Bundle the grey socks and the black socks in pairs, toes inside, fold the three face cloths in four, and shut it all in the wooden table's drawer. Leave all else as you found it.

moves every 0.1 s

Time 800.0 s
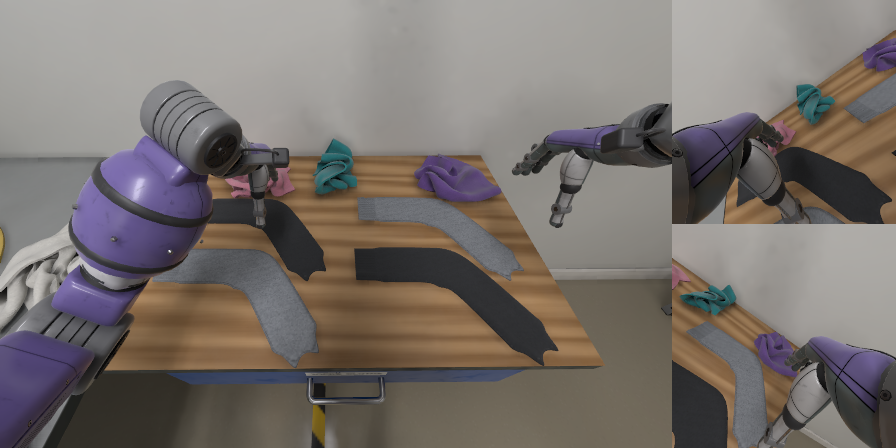C549 R587576331500600500499500600096t515488623i521606624m504606625r487607622e626508245 L473587339500600500500500400096t515512623i521394624m504394625r487393622e427584275 E500550

R523503497500499498500
R530506495499498498500
R534511494498496498500e509530482
R531518493498493498500e507535484
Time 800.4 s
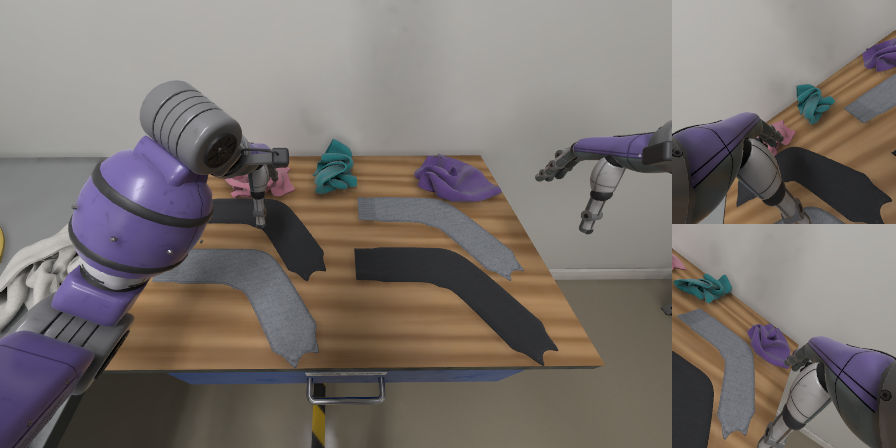C549 R599579329503600498496502600096t515488623i521606624m504606625r487607622e630519238 L473587339500600500500500400096t515512623i521394624m504394625r487393622e427584275 E500550

R522524494498490499500
R511528496498486501500e501546493
R499530500498483502500e498550501
R487531505499480502500e495547507
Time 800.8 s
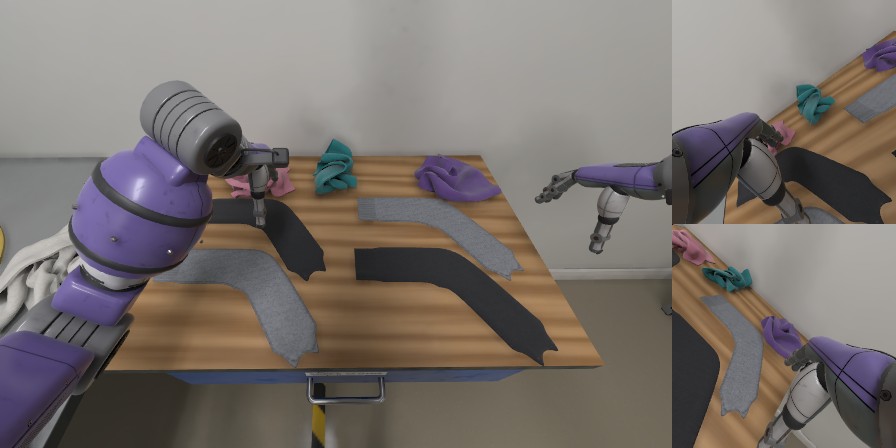C549 R605591327502600496476504597096t515488623i521606624m504606625r487607622e631538235 L473587339500600500500500400096t515512623i521394624m504394625r487393622e427584275 E500550

R479527509501478502500e492540514
R474522510502479501500e490535516
R475514510503482501500e490526516
R480510508502487501500e492517513
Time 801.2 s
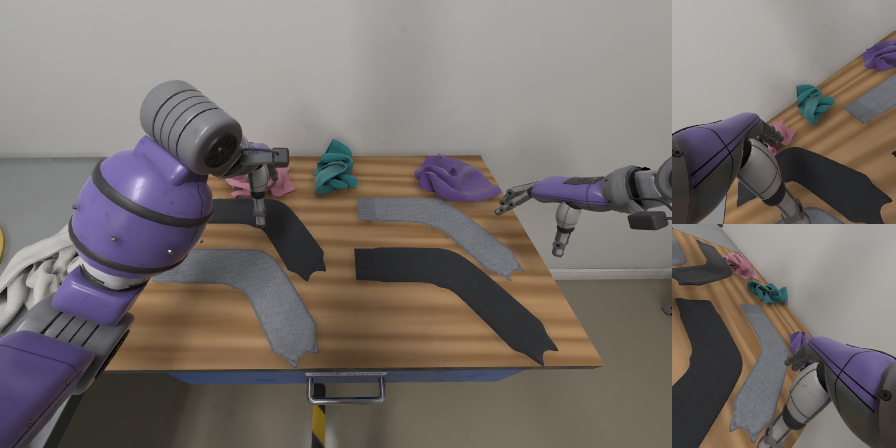C549 R594601331500600499447501585096t515488623i521606624m504606625r487607622e627553241 L473587339500600500500500400096t515512623i521394624m504394625r487393622e427584275 E500550

R487506506501492501500e495509509
R495502502501497500500e498503504
hold
hold
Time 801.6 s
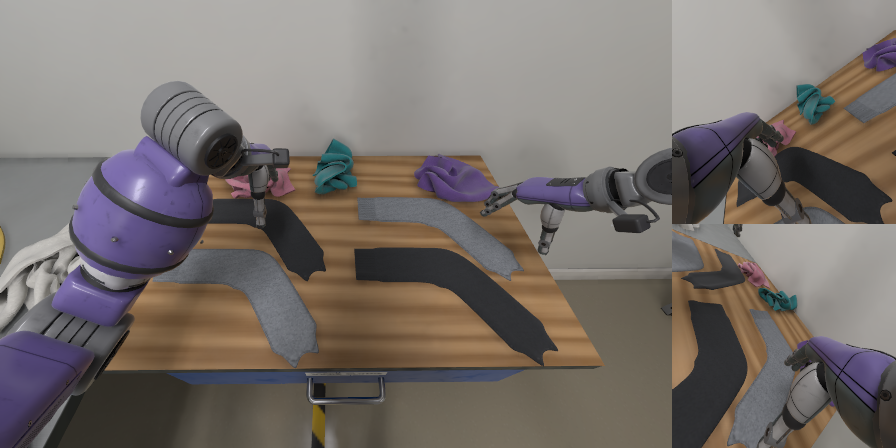C549 R591602333500600500441500581096t515488623i521606624m504606625r487607622e626556244 L473587339500600500500500400096t515512623i521394624m504394625r487393622e427584275 E500550

hold
Rt500502501i500498501m500498500r500498500 L504500502500503500500t500498501i500502501m500502500r500502500
Rt500507501i500493501m500492500r500492500 L508500504500506500500t500493501i500507501m500508500r500508500
Rt500511501i500489501m500488500r500488500 L512501506500509501500t500489501i500511501m500512500r500512500
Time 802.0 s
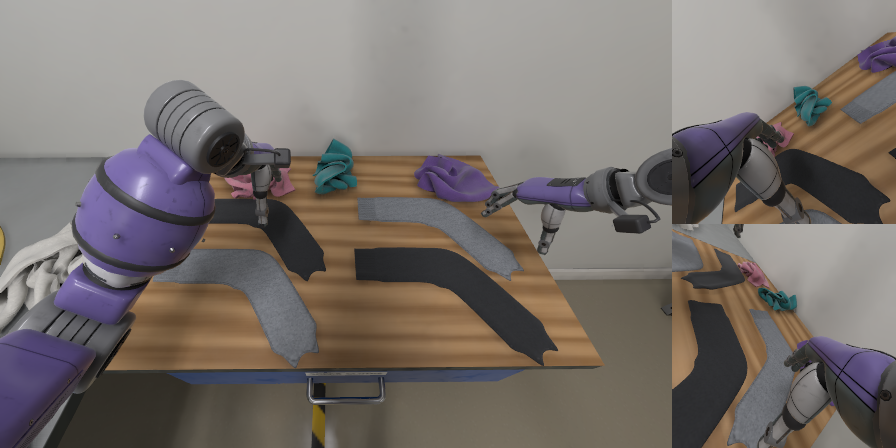C549 R591602333500600500442500581096t515491624i521602625m504603625r488603622e626556244 L475587340500600500496500400096t515509624i521398625m504397625r487397622e428584276 E500550

R500501501t500513500i500487500m500488500r500488500 L516502508501511501500t500487500i500513500m500512500r500512500
Rt500512500i500489500m500488500r500488500 L519502510501513500500t500488500i500511500m500512500r500512500
R500502500t500512500i500489500m500488500r500488500 L521503510501514500500t500488500i500511500m500512500r500512500
R500502500t500507500i500490500m500489500r500489500 L522504511501515501500t500493500i500510500m500511500r500511500
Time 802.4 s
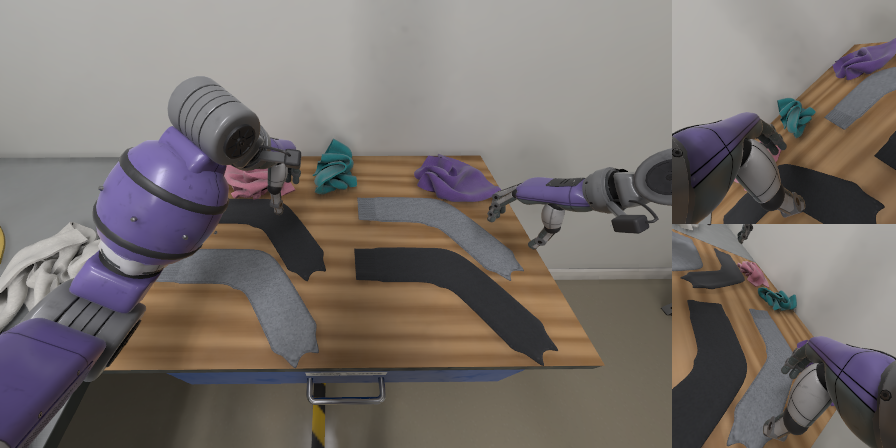C549 R591603333500600500442500581064t515507624i521586626m504587625r488587622e625556244 L483588344499600501477500403065t515493624i521414626m504413625r488413622e431582279 E500550

R500503500t500506500i500496500m500495500r500495500 L522506511501516501500t500494500i500504500m500505500r500505500
R500503500t500504500i500497500m500496500r500497500 L521506511501515500500t500496500i500503500m500504500r500503500
R500504500i500498500m500499500 L521507511501515500500i500502500m500501500
R500504500t500511499i500493499m500496499 L523508511501516501500t500489499i500507499m500504499
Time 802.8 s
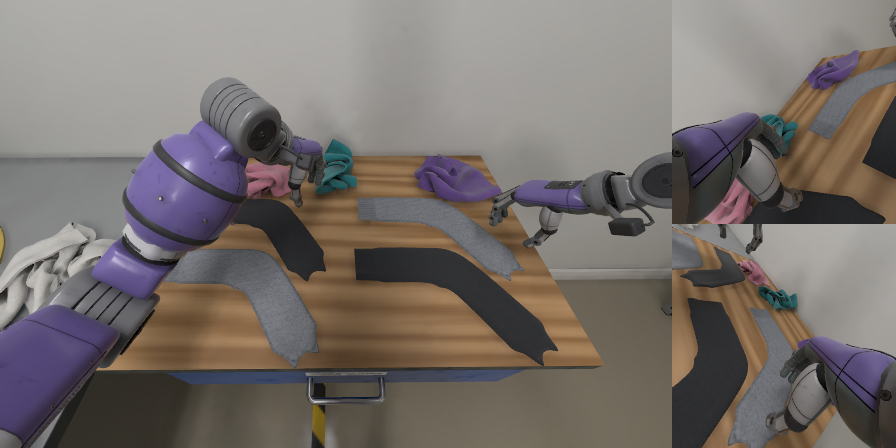C549 R591604333500600500442500581052t515513624i521580626m504580625r488581622e625557244 L492591349498600502455501411052t515487624i521420626m504420625r488419622e435581282 E500550

R500504500t500502500i500499500m500499500 L523508511501515501500t500498500i500501500m500501500r500501500
R500505500t500499500 L522509511501515500500t500501500
R500505500 L522509511501515500500
R500505500 L522511511501515501500
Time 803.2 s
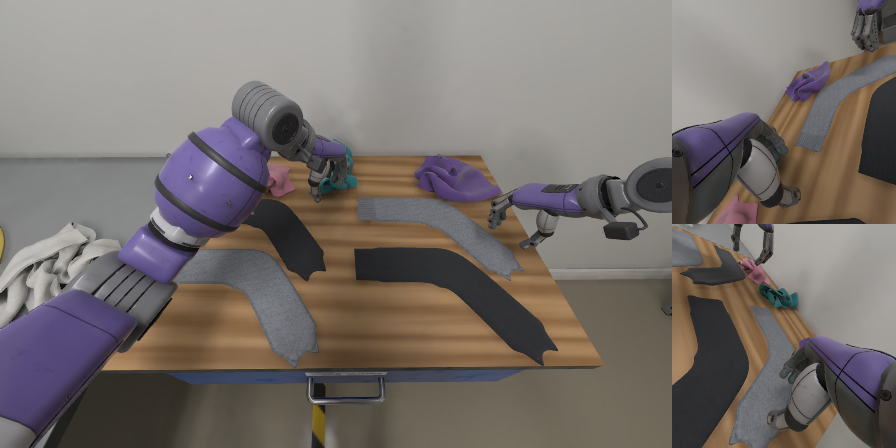C549 R591606333500600500442500581048t515515624i521579625m504579625r488580622e625558244 L502595354497600503435501424049t515485624i521421625m504421625r488420622e440578286 E500550

R500506500 L522511512501515501500
R500506500 L523512511501515501500
R500506500 L523512511501515500500
R500506500 L522513511501515500500
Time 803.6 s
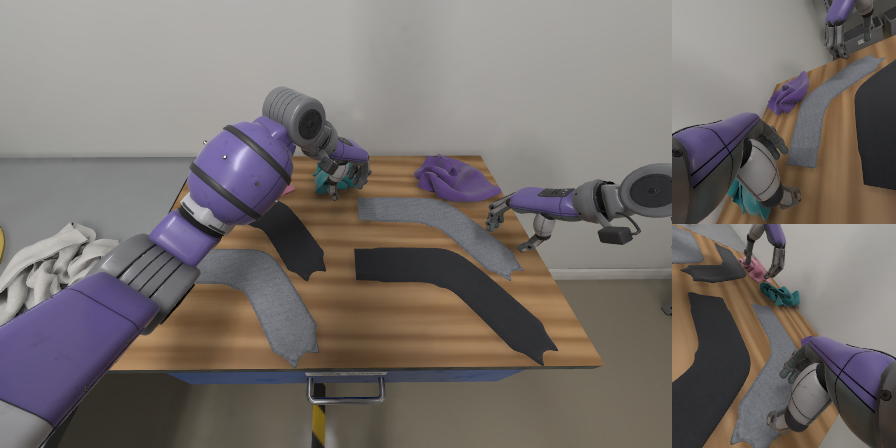C549 R591609333500600500442500581049t515515624i521579625m504579625r488580622e625559243 L512600359496600505419500441049t515485624i521421625m504421625r488420622e448575290 E500550

R500507500 L522513512501515501500
R500508500 L523517512501515501500
R500509500 L524521511502515500500
R500510500 L522523510502514500500
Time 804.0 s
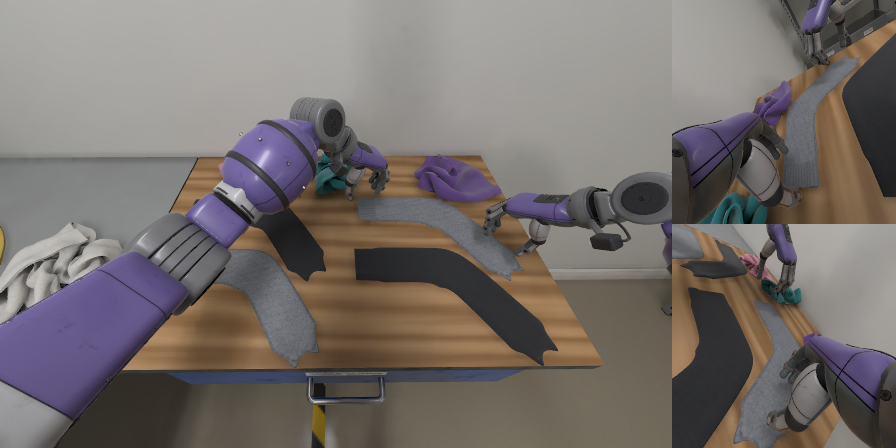C549 R591612333500600500442500581049t515515624i521579625m504579625r488580622e624560243 L522608364497600507408500461049t515485624i521421626m504421625r488420622e459570294 E500550

R500510500 L519521509502512500500
R500508500 L515518507502509500500e520484507
R500506500 L511513506502507500500e515484506
L504506504e509490504
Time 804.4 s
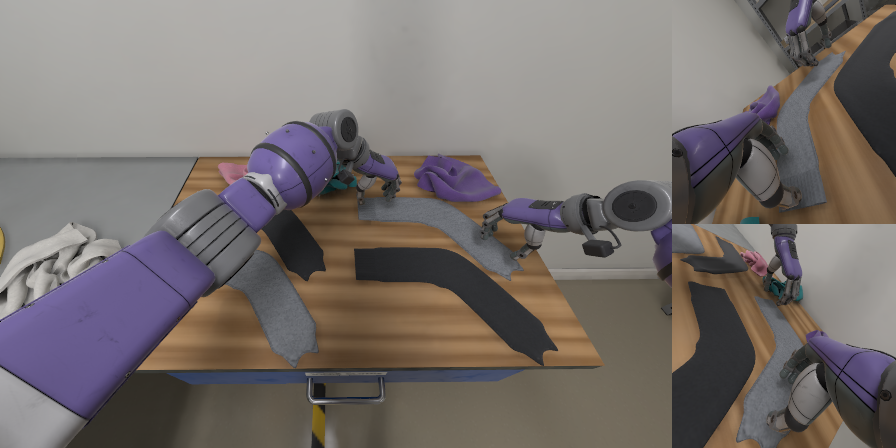C549 R591616333500600500442500581049t515515624i521579625m504579625r488580622e623562243 L529615367498599510403500475049t515485624i521421625m504421625r488420622e469563296 E500550

L501502501e503498502
L500500500
hold
R500500500 L500500500
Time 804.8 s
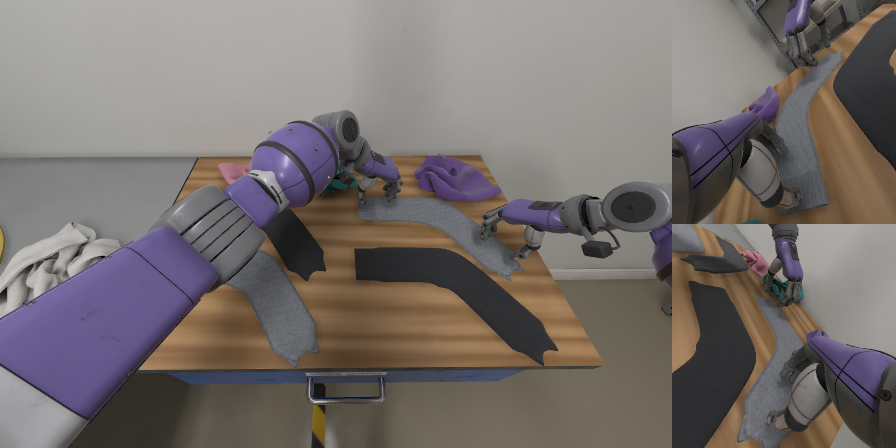C549 R591616333500600500442500581049t515515624i521579625m504579625r488580622e623562243 L530616368498599510403500476049t515485624i521421626m504421625r488420622e469562297 E500550

R500502500 L500502500
R500504500 L500504500
R500506500 L500506500
R500508500 L500507500e500497501
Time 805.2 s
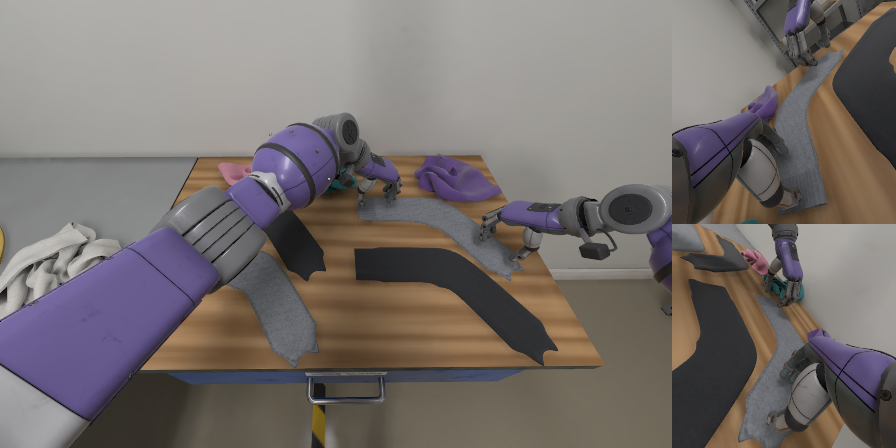C549 R591617333500600500442500581049t515515624i521579625m504579625r488580622e623563243 L529617368498599510403500476049t515485624i521421626m504421625r488420622e470563296 E500550

R500509500 L500508500e500496502
R500510500 L499509500e502499502
R500509499 L500509500e503500500
R500508499 L501507500e504499500
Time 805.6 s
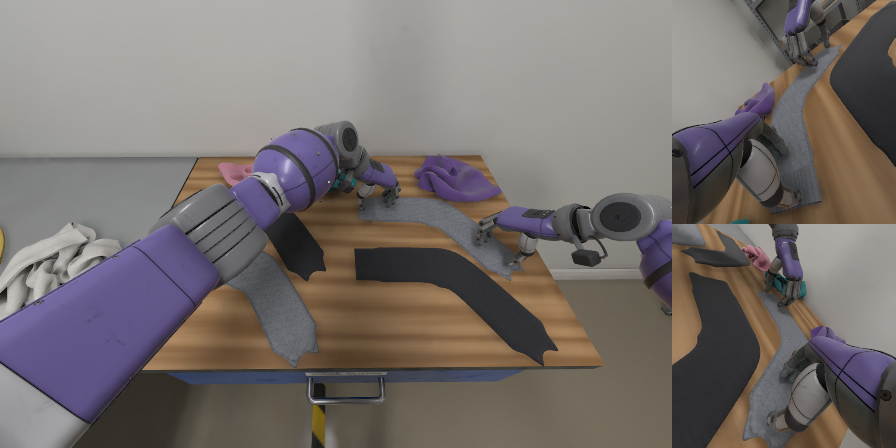C549 R591621333500600500442500581049t515515624i521579625m504579625r488580622e622564243 L529621368498599510403500476049t515485624i521421626m504421625r488420622e470562297 E500550

R500507500 L500506500e503498500
R500505500 L500504500e502498501
L499502500e501500502
Le499501501
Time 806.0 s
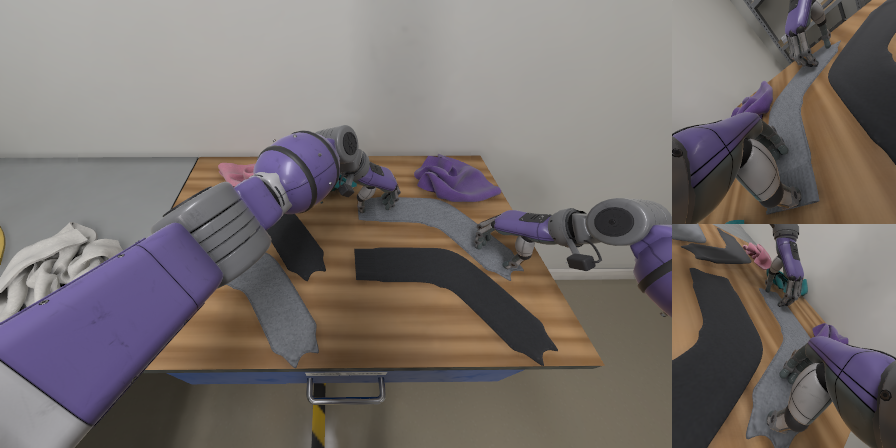C549 R591624333500600500442500581049t515515624i521579625m504579625r488580622e622565243 L530623368498599510403500476049t515485624i521421626m504421625r488420622e471561297 E500550

hold
hold
Rt500503500i500497500m500497500r500497500 Lt500497500i500503500m500503500r500503500
Rt500505500i500495500m500495500r500495500 Lt500495500i500505500m500505500r500505500
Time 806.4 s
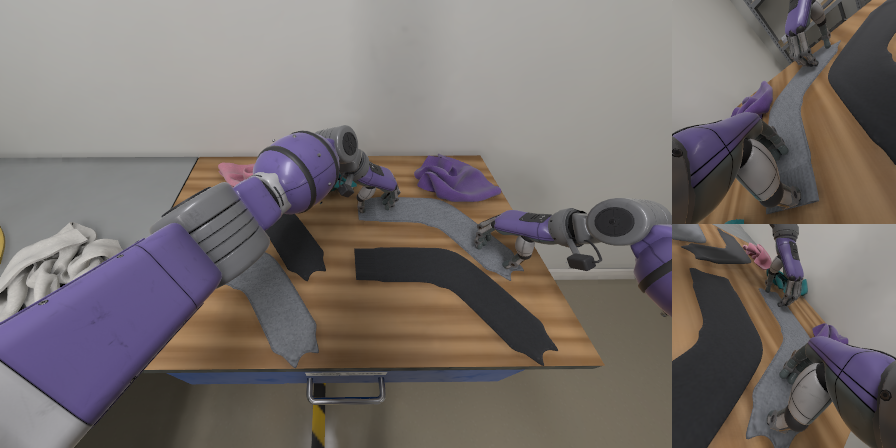C549 R591623333500600500442500581046t515516624i521577626m504577625r488579622e622565243 L529623368498599510403500476046t515484624i521423626m504423625r488422622e471561297 E500550

Ri500495500m500495500r500495500 Li500505500m500505500r500505500
Rt500504500i500495500m500495500r500495500 Lt500496500i500505500m500505500r500505500
Rt500503500i500494500m500495500r500495500 Lt500497500i500506500m500505500r500505500
Rt500503500i500495500m500495500r500495500 Lt500497500i500505500m500505500r500505500
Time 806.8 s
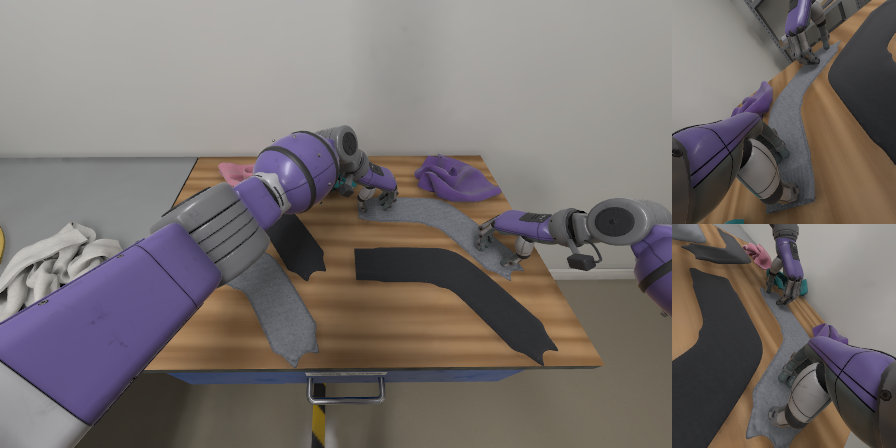C549 R591623333500600500442500581034t515521624i521570626m504571625r488572622e622565243 L529623368498599510403500476034t515479624i521430626m504429625r488428622e471561297 E500550

Rt500504500i500494500m500495500r500495500 Lt500496500i500506500m500505500r500505500
Rt500504500i500494500m500495500r500495500 Li500506500m500505500r500505500
Rt500504500i500494500m500495500r500495500 Lt500496500i500506500m500505500r500505500
Rt500504500i500494500m500495500r500495500 Lt500496500i500506500m500505500r500505500
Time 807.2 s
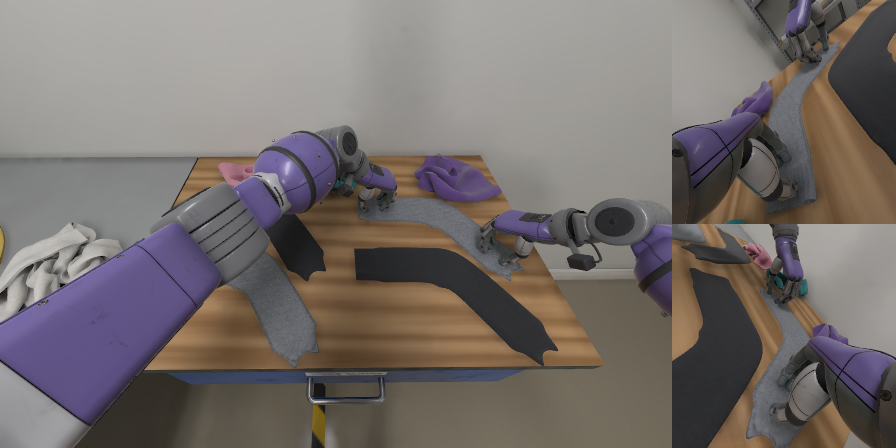C549 R591623333500600500442500581023t515526624i521563626m504564625r488565622e622565243 L529623368498599510403500476023t515475624i521437626m504436625r488435622e471561297 E500550

Rt500504500i500494500m500495500r500495500 Lt500496500i500506500m500505500r500505500
Rt500504500i500494500m500495500r500495500 Lt500496500i500506500m500505500r500505500
Rt500504500i500494500m500495500r500495500 Lt499496500i500506500m500505500r500505500
Rt500505500i500494500m500495500r500495500 Lt499495500i500506500m500505500r500505500
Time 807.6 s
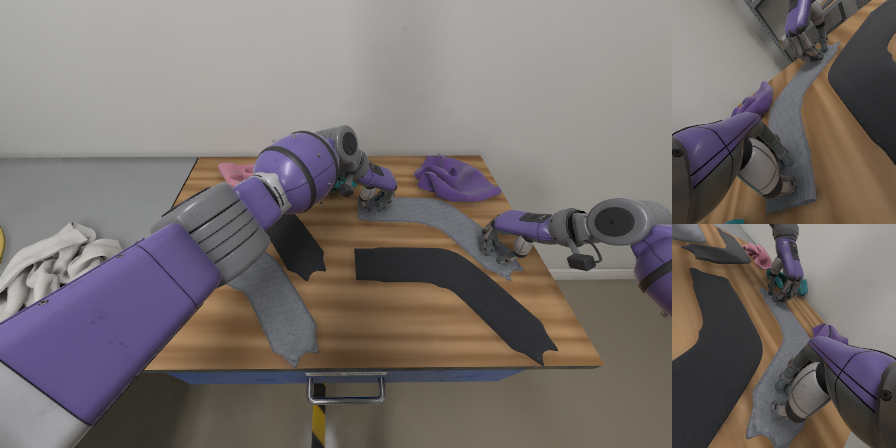C549 R591623333500600500442500581011t516530624i521556626m504558626r488559622e622565243 L529623368498599510403500476012t515470624i521444626m504442626r488441622e471561297 E500550

Rt499505500i500493500m500495500r500495500 Lt500495500i500507499m500505500r500505500
Rt499505500i500493499m500495500r500494500 Lt500495500i500507499m500505500r500505500
Rt500505500i500494499m500494500r500494500 Lt500495500i500506499m500506500r500505500
Rt500505500m500494500r500494500 Lt500495500m500506500r500506500
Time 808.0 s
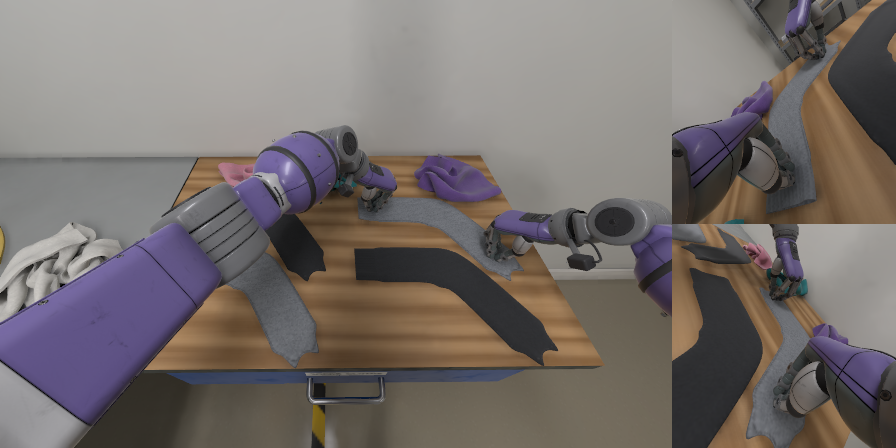C549 R591623333500600500442500581000t515536625i521548625m504551626r488552622e622565243 L529623368498599510403500476000t515464624i521452625m504449626r488448622e471561297 E500550

Rt500505500m500494499r500494500 Lt500495500m500506499r500506500
Rt500506500 Lt500494500
Rt500507500m500498500 Lt500494500m500502500
Rt500508499 Lt500492499
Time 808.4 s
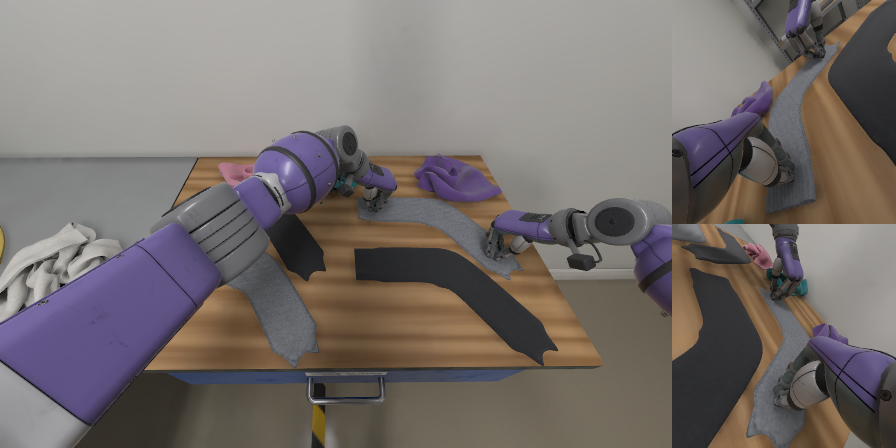C549 R591623333500600500442500581000t515539626i521550625m504548626r488547622e622565243 L529623368498599510403500476000t515461626i521451625m504453626r488453622e471561297 E500550

Rt500508499 Lt500492499
Rt502517493i499491496m500495497 Lt501489496i499505498m500503498
Rt504530485i498483492m501491494 Lt503476489i498514494m501507496
Rt506541478i496476488m502488493 Lt505464480i497522489m501511493
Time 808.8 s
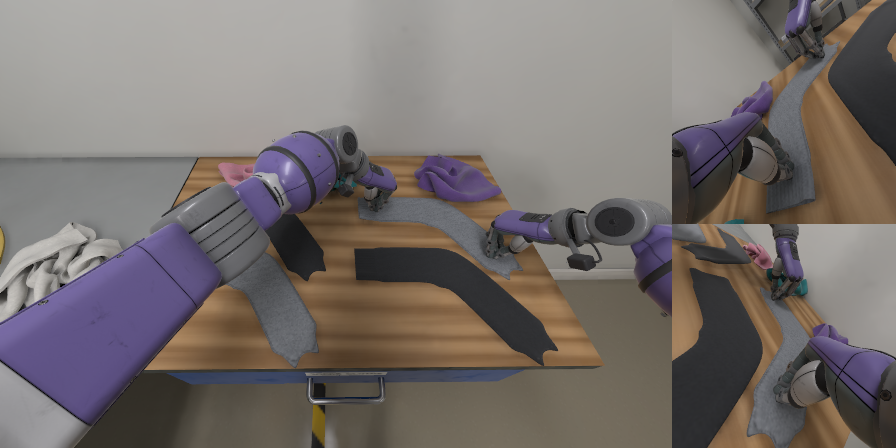C549 R591623333500600500442500581000t514545624i521550626m504547625r488547622e622565243 L529623368498599510403500476000t514457624i520449626m504453626r488453622e471561297 E500550

Lt506463478i498524488m501512493
Rt506537480i497475487 Lt506465480
Li497524488
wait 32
R500498500 L500498500m500511493
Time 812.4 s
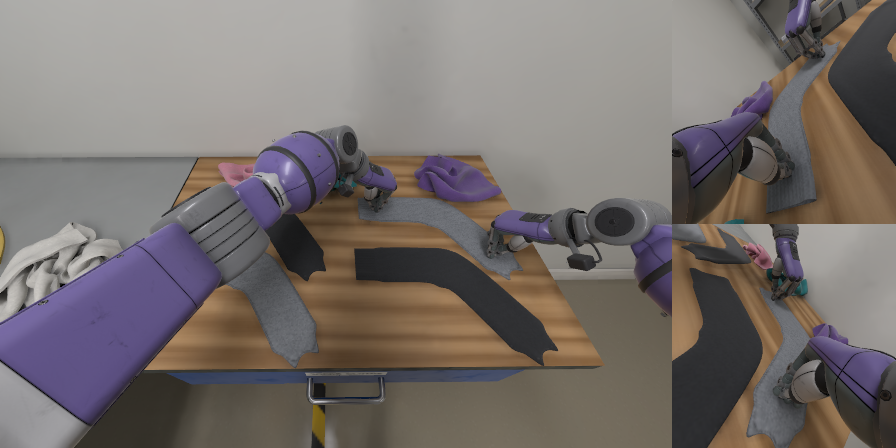C549 R591623333500600500442500581000t513550623i522548625m502547625r488547622e622565243 L529623368498599510403500476000t514455624i522450626m505453625r488453622e471561297 E500550

R500495500t505522488i498487494m502495496r499505500 L500496500t504476487i498513494m500504496r499494501
R500494500t503493500i500508501m501513501r497520502 L500496500t502503498i500493500m499482502r499479502
R500495500t503471502i501528501m501532502r498532501 L500496500t501528501i501472501m499471501r499470501e497496504
R500497500t504467503i502528500m501533502r501527499 L500497500t501527502i500475500m499474501r500472499e497495503
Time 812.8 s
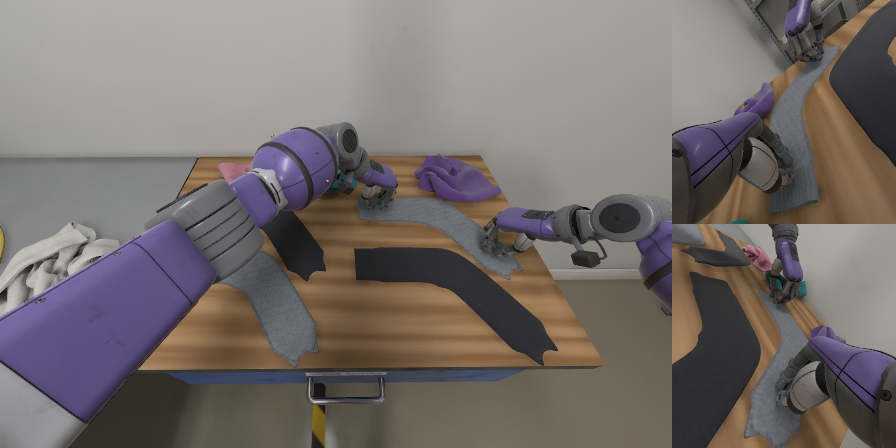C549 R591621333500600500442500581018t515534624i521566627m503569627r485572624e622564243 L529621368498599510403500476022t516469624i522433627m504431627r486428624e470561297 E500550

R500498500t501470501i500520499m502515499r502514498 L500498500t500527501i499482499m500486498r501486498e499498503
Ri500509499m501506498r502506499 Li499491499m500491499r501495498e500499502
Lr501499499
hold
